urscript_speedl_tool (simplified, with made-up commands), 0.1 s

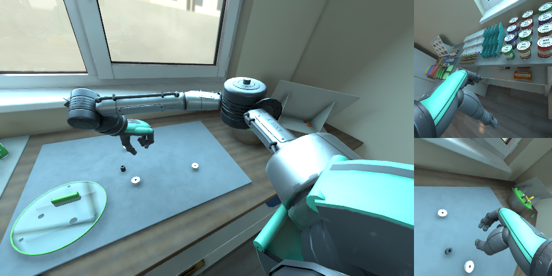R -180 359 379, 3 100 4, 48 -5 87, 28, tips 15 25 124, 23 68 126, 7 68 126, -10 40 66, -22 39 59. L -520 248 -153, 0 100 0, 95 0 -31, 96, tips 15 12 123, 21 -106 124, 4 -106 125, -13 -107 122, -28 -104 102. Base. Head -42 29. Camera 460, 8 60 79, 99 -14 0

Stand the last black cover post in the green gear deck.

right: speedl(in_tool([0.080, -0.114, 0.038, -0.01, -0.03, -0.02]), a=5)
right: rq_move(182)
right: set_thumb([0.000, 0.000, 0.000])
right: set_index([0.000, 0.000, 0.000])
right: set_middle([0.000, 0.000, 0.000])
right: set_ring([0.000, 0.000, 0.000])
right: set_little([0.000, 0.000, 0.000])
left: speedl(in_tool([0.000, 0.000, 0.000, 0.00, 0.00, 0.00]), a=5)
left: rq_move(0)
left: set_thumb([0.000, 0.000, 0.000])
left: set_index([0.000, 0.000, 0.000])
left: set_middle([0.000, 0.000, 0.000])
left: set_ring([0.000, 0.000, 0.000])
left: set_little([0.000, 0.000, 0.000])
set_base([0.000, 0.000, 0.00])
set_head([0.00, 0.00])
